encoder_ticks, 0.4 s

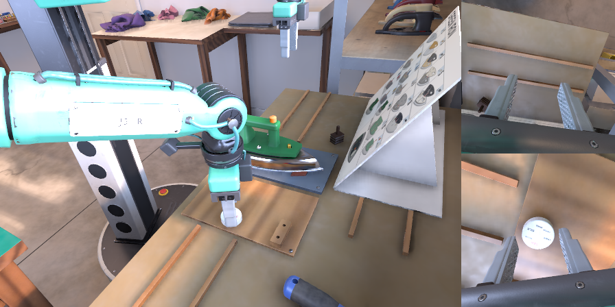R joints 16 64 -50 107 55 -70 29, 415 -403 836, -1 0 -100, -16 99 0, 50. L joints 91 20 -116 102 -95 65 -117, 517 44 987, -1 1 -100, 33 94 0, 50. Torso joints 802. Base. Camera 528 -794 1254, -20 79 -58, 98 17 -11
2231,2776,1476,3265,2669,1248,2381,50,3078,2281,729,3208,969,2787,720,50,802,0,0,2048

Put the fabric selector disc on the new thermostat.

2226,2761,1470,3244,2655,1262,2376,50,3078,2281,729,3208,968,2787,720,50,802,0,0,2048
